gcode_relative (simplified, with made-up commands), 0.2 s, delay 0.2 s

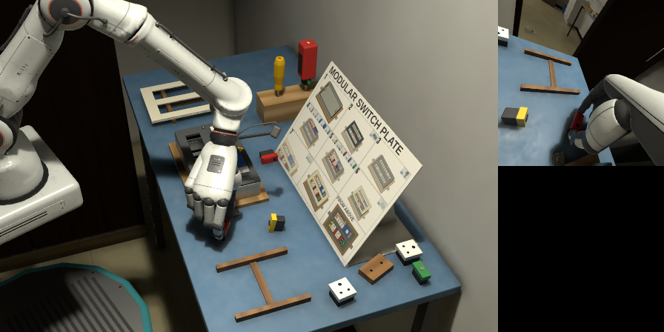R 410 -374 40, -3 -3 -100, -81 -58 5, 25, tips 21 35 176, 22 100 178, 9 62 105, -14 57 94, -30 55 85. Base. Camera -160 -1231 1155, 45 59 -67, 79 -61 -1

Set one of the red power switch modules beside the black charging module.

G91 G1 X5.8 Y15.6 Z39.7 A0.0 B-0.2 C-5.6 S6.9
M100 (thumb) 1.5 14.0 -4.3
M100 (index) 2.2 -14.7 -4.2
M100 (middle) 0.2 -0.2 -3.9
M100 (ring) 0.1 -0.5 -3.5
M100 (little) 0.1 0.6 -3.5
